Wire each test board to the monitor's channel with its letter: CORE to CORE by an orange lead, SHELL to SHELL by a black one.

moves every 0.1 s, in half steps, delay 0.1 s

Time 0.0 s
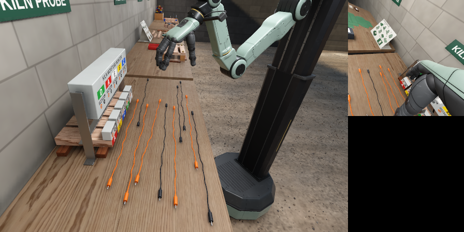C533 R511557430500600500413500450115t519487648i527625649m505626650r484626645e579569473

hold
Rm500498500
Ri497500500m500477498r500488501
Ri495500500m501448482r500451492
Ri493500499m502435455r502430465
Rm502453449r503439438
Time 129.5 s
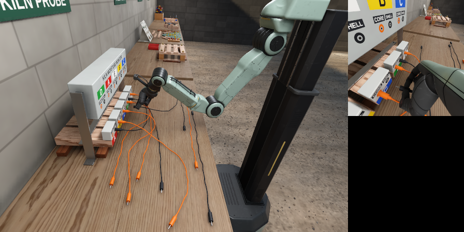C533 R459638477455587479498522597000t522541628i525567631m508554576r487552567e563625472

R474512505t502507497i501493496
R484510502500502500500t502506498i501494497
R490506500t502505498i501495497m500500499
Rt502504498
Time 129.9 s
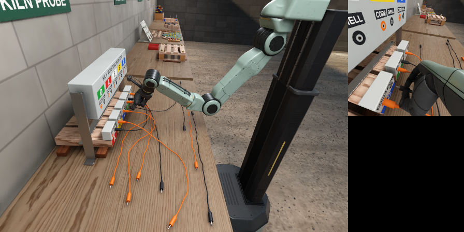C533 R453640479455587482505522597001t523541628i525567631m508554576r487552567e559622472

hold
hold
Rt501505498
hold
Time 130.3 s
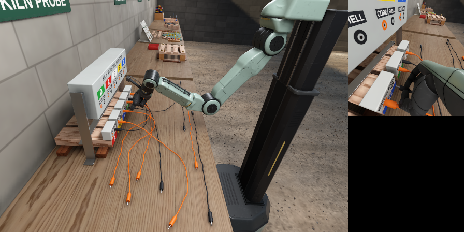C533 R453641479454587482505522597001t523540628i525567631m508554575r487552567e558622472

hold
hold
R496498500506492504500t501506498m500500501
R492496500510484506500t502507497i501494497
R490498500506488504500
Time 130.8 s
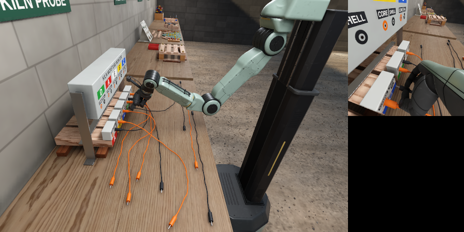C533 R452641479454587483502521598001t523540628i525567631m508554575r487552567e559622472

R488498502
R488500502
R488500500
hold
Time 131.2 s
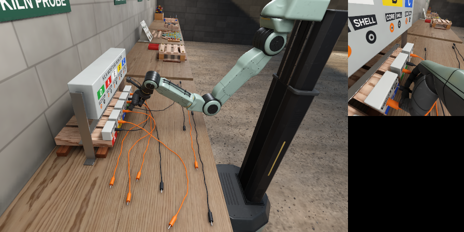C533 R450640479453587482497518598001t524541628i525567631m508554576r487552567e559622472

R498498500
Rt501508497i501492496
Rt501507498i501493497
Ri501493496
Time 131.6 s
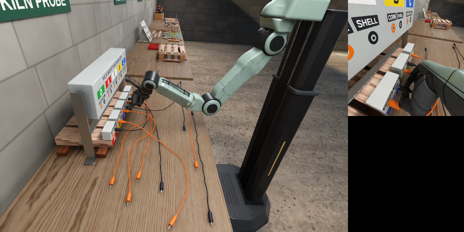C533 R449640479453587483497518598001t524541628i525567631m508554576r487552567e558622472

hold
Rt502510495i502490494r500499501
R498500500t502511495i502489494
R496498498t502512495i502488494
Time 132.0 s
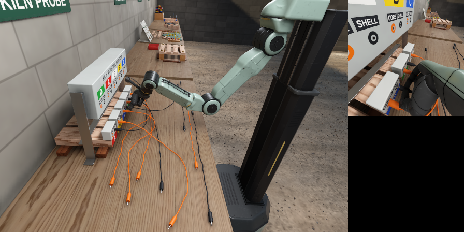C533 R449640479453587482497518598001t523541628i525567631m508554576r487552567e558622472

R496498498t502513495i503487493
Rt502515493i503484491
Rt503518491i504482488
R494500496t503520489i502478485
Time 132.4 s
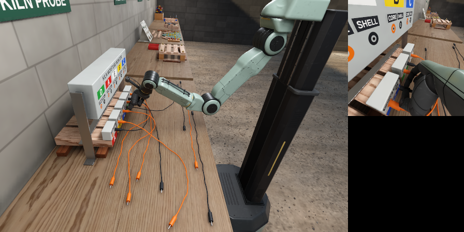C533 R449640480453587483497518598000t523542628i527568632m508554576r487551568e558622472

R492500496t504522487i503477483
R492500498t505524486i506475483
R490500500
R488500498
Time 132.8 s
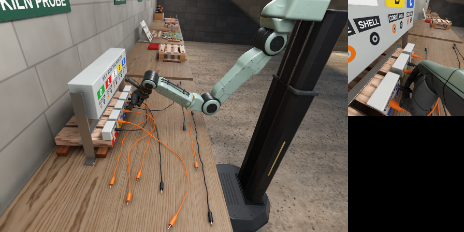C533 R449640479453587483497518598000t522542628i525568631m508554576r487551568e558621472

R490500498i506476482
hold
hold
R492500498t504519490i504481487
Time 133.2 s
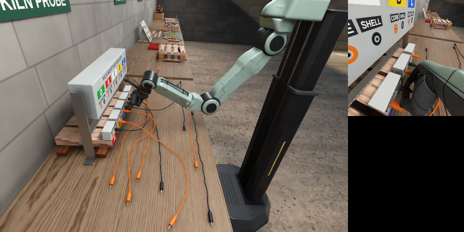C533 R448640479453587483497518598000t522542628i524568631m508554576r487551568e557621472

Rt501507497i501493496
Rt500499500i500500501
R494502498i500501500
R506504498t501499500
